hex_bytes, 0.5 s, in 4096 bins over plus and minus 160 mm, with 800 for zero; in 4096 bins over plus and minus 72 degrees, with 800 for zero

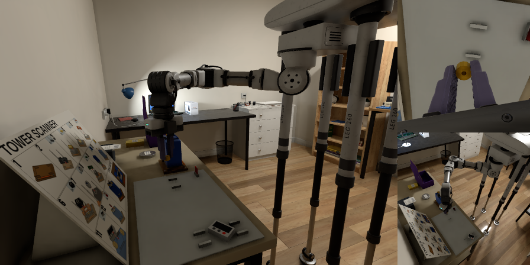R -110 224 612, 0 100 -1, 77 1 64, 18. Base. Camera 1160, -1 24 97, 100 3 0

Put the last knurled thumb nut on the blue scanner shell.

A55A2F6B27F57FB3C2FF2800800800
